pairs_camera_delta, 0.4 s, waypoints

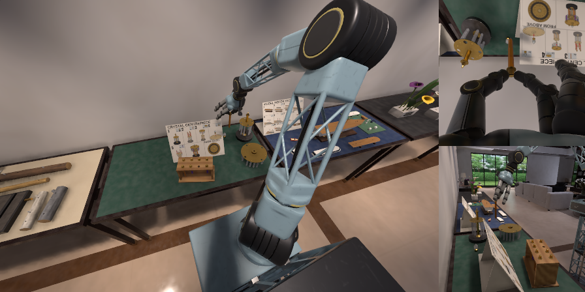R 75 -231 988, -16 27 95, -97 15 -20, 8, tips 0 -18 175, 30 94 176, 0 14 178, -30 94 176. Base. Head -22 48. Camera 963, 0 -67 -74

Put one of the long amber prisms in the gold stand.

position x=+88 y=-100 z=+63 rotation rx=+0.2 ry=+6.3 rz=+6.9 grip=-8 thumb thumb_x=+0 thumb_y=+5 thumb_z=-2 index index_x=+0 index_y=+0 index_z=+0 middle middle_x=+0 middle_y=-7 middle_z=-3 ring ring_x=+0 ring_y=+0 ring_z=+0
